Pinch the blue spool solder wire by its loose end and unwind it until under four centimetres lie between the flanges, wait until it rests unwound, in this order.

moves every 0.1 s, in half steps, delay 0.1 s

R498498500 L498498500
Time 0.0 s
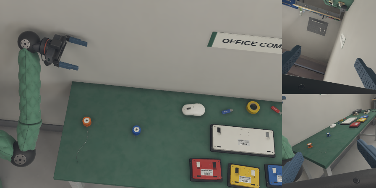C563 R389851301581507558558498418110e276949242 L454807441597507477522507597110e384890367

R498492502 L498492502
R498480502e502484500 L498480502e496488498
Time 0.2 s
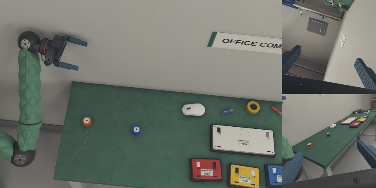C563 R389851301581507558558498418110e276949242 L454807441597507477522507597110e384890367

R498464502e500466500 L498464502e496472498
R496450500e502454500 L496450502e496460498
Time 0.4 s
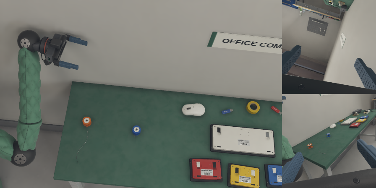C563 R389849301581507558558498418110e277948242 L455804441597507478522507597110e384888367

R496444500e512452499 L496444502e500454500
R498448502e510456498 L498448500e500458498
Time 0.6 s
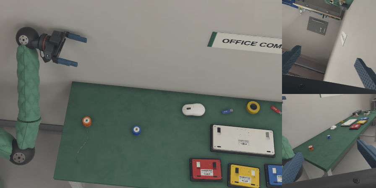C563 R389843301581507558558498418110e277943242 L454799442597507478522507597110e384883367

R500454502e506458500 L498454500e498462498
R500460500e500460500 L498460500e494466496
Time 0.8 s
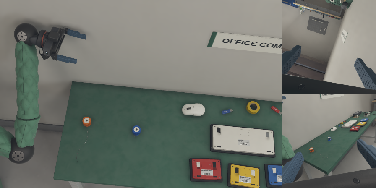C563 R389838301581507558558498418110e278938242 L454793441597507478522507597110e385878367

R498458500e498458500 L498458502e496464496
R496456502e500458500 L498456502e496464498
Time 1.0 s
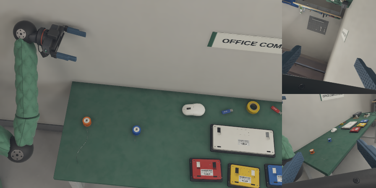C563 R389834301581507558558498418110e278934242 L455789441597507478522507597110e385874367

R498456502e500458500 L496456502e496464498
R498466502e490462502 L496466500e490472496
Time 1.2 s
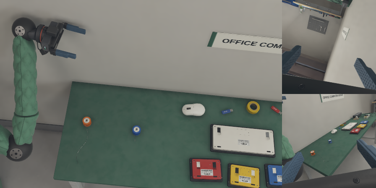C563 R389829301581507558558498418110e278929242 L454785441597507478522507597110e385869367

R498482500e488476503 L498482500e490488494
hold
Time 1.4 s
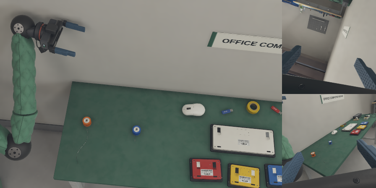C563 R389826301581507558558498418110e277925242 L454782441597507477522507597110e384865367

hold
hold
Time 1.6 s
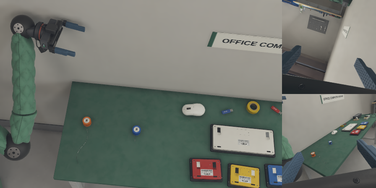C563 R389826301581507558558498418110e276924242 L454782441597507478522507597110e383865367

hold
L496496502
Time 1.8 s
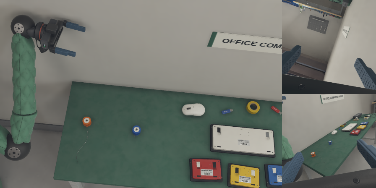C563 R389826301581507558558498418110e276924242 L455782441597507478522507597110e384865367

L500498500
L512504495506502502500
L531514485512504509500e498504500
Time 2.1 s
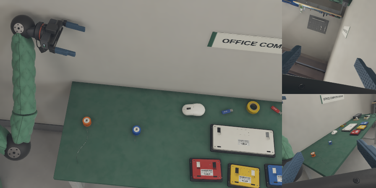C563 R389826301581507558558498418110e276924242 L455782441597507478522507597110e384865367

L547526478517504513500e496504496
L564536465525506515500e494508496
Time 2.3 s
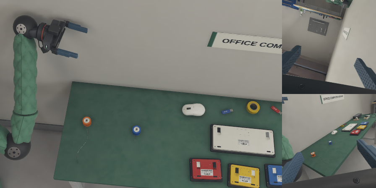C563 R389826301581507558558498418110e276924242 L458784440597511477523503597110e384865367

L578550456533510520500e494510500
L589562446541514524500e496510502
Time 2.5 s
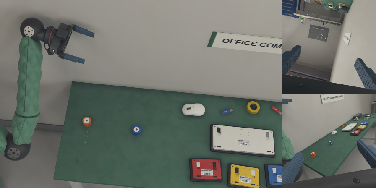C563 R389826301581507558558498418110e276924242 L465788436595518476525496597110e383866367

L593576436547516528500e494510502
L596592426553518531500e494512502
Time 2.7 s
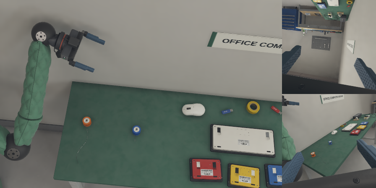C563 R389826301581507558558498418110e276924242 L475794431592530475531484594110e383866367

L592604422556522533500e494512502
L588618416562528535500e494514504
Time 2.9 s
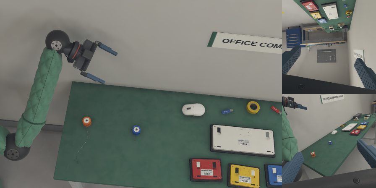C563 R389826301581507558558498418110e276924242 L485804423586545476539471587110e382867367

L576622418564532535500e494512506
L564630419566534537500e494512504
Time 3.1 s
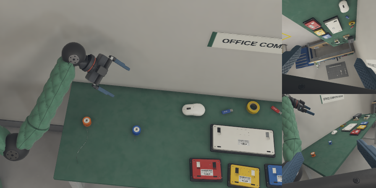C563 R389826301581507558558498418110e277924242 L495817414577561480553458574110e382869367

L552636422568538539500e496510504
R498498502 L537634430566540539500e496510506
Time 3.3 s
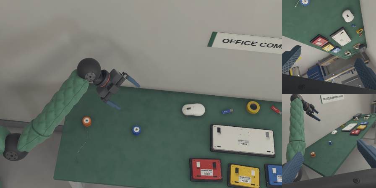C563 R389826301581507558558498418110e276924242 L503832405565575488567450555110e381870368

L525630439562540539500e496510506
L516622449558540537500e498508506
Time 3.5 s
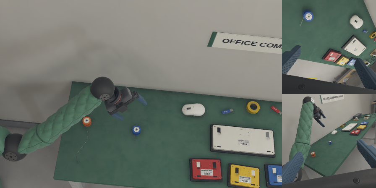C563 R389826301581507558558498418110e276924242 L508847397552586500581451531110e380871368

L508614458554538537500e498506506
L500606466550536534500e498506506
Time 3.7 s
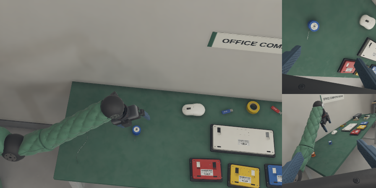C563 R389826301581507558558498418110e276924242 L510860391540591513591459508110e379873368

L493592476545532532500e500504506
L493576482539528528500e502500504
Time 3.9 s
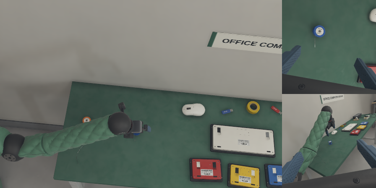C563 R389826301581507558558498418110e276924242 L510872387530592526595472488110e379874369

L493560488533524526500e504496504
L492544492523518519500e506494504
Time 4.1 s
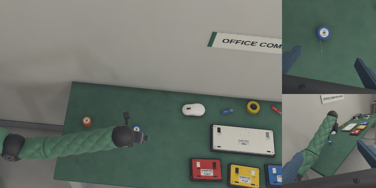C563 R389826301581507558558498418110e276924242 L510881385523590537596486474110e378875369

L492530494515512513500e506494504
L494516498508506506500e506492502
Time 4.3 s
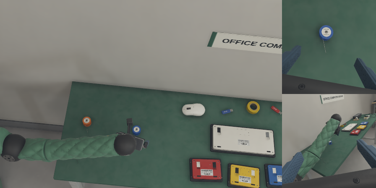C563 R389826301581507558558498418110e276924242 L509887384519588544594496467110e378876369

hold
hold
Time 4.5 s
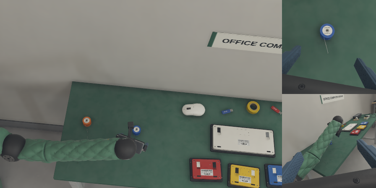C563 R389826301581507558558498418110e276924242 L509889383518587547593500464110e377876369

L498496502500500500500
hold
hold
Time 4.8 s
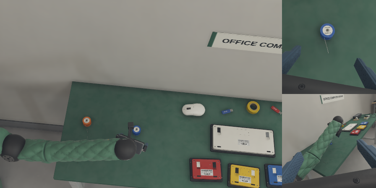C563 R389826301581507558558498418110e276924242 L509889383518587547593500464110e377876369

L498494504
L496494504
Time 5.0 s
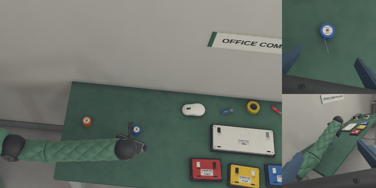C563 R389826301581507558558498418110e276924242 L509889383518587547593500464110e377876369

hold
hold
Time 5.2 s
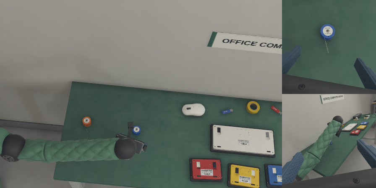C563 R389826301581507558558498418110e276924242 L508888384518587547593500464110e377876369

hold
L502512508500500500460
L503530514500500500460
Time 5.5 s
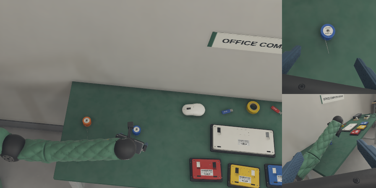C563 R389826301581507558558498418110e276924242 L508888383518587547593500464110e377876369

L505546520500500500460
L507554520500500500460
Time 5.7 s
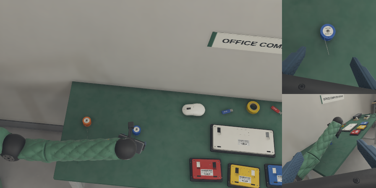C563 R389826301581507558558498418110e276924242 L509892385518587547593500464081e377877370

L505548518500500500466
L503536514
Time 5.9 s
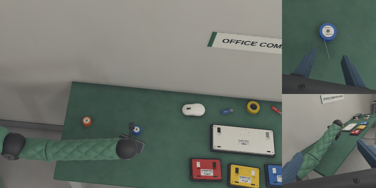C563 R389826301581507558558498418110e276924242 L510898387517586547593501464042e377878371

L501522512
L500514508
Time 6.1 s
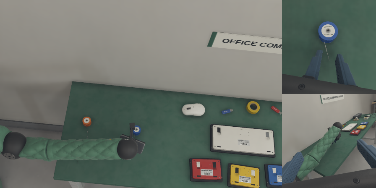C563 R389826301581507558558498418110e276924242 L510902388517586547593501464028e377879372

hold
hold
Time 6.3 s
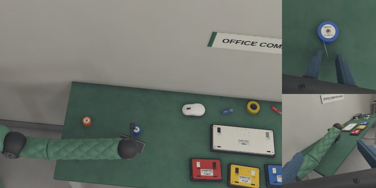C563 R389826301581507558558498418110e276924242 L511904389518586547593500464028e376879373

L498496502498500500472
hold
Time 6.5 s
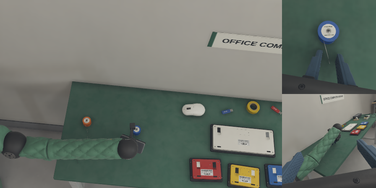C563 R389826301581507558558498418110e276924242 L511905389518586547593500464028e376879373

hold
hold
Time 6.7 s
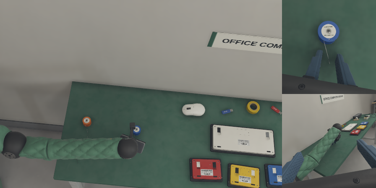C563 R389826301581507558558498418110e276924242 L510905389518587546593500464019e376879373

hold
hold
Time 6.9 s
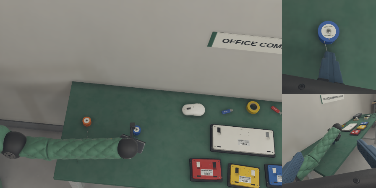C563 R389826301581507558558498418110e276924242 L510905389518587546593500464000e376879373

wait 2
L492498500
L484496501500502500500
L472490507500504500500
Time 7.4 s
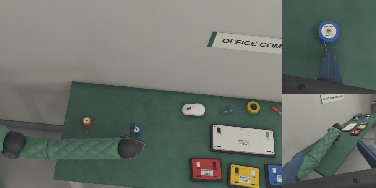C563 R389826301581507558558498418110e276924242 L510905389518587546593500464000e376880373

L461484514500508498500
L459478526500512500500
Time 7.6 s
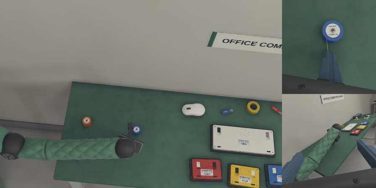C563 R389826301581507558558498418110e276924242 L507904389518587546593500463000e374883372

L462472536500516500500
L474468545500518500500
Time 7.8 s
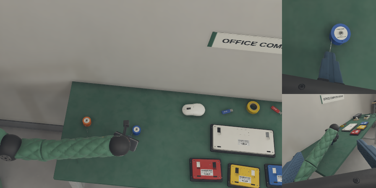C563 R389826301581507558558498419110e276924242 L503902392521587545591500459000e370888373

L484470551500520502500
L497470556500524502500
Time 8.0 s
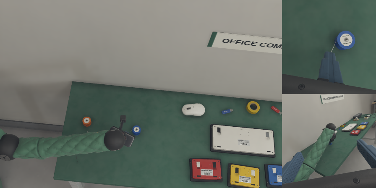C563 R389826301581507558558498418110e276924242 L500899396524587544588500452000e367891375

L505476554498526500500
L513482553498524500500
